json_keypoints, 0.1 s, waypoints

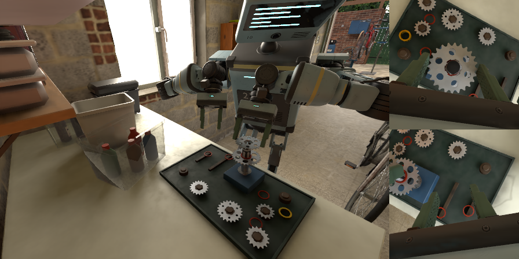R 505 -90 180, 53 21 -82, 35 -94 0, 51. L 534 62 176, 56 -3 -83, -4 -100 0, 79. Base. Camera 1036 187 480, -74 -49 -46, -53 85 -5
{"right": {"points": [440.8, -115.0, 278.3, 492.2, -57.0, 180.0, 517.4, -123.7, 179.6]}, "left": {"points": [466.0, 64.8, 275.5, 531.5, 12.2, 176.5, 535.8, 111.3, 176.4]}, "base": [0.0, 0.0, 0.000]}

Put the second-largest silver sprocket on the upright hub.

{"right": {"points": [441.1, -114.1, 278.4, 492.3, -56.3, 180.0, 517.5, -123.0, 179.7]}, "left": {"points": [464.8, 63.4, 269.5, 530.2, 13.0, 170.6, 534.5, 106.9, 170.3]}, "base": [0.0, 0.0, 0.001]}
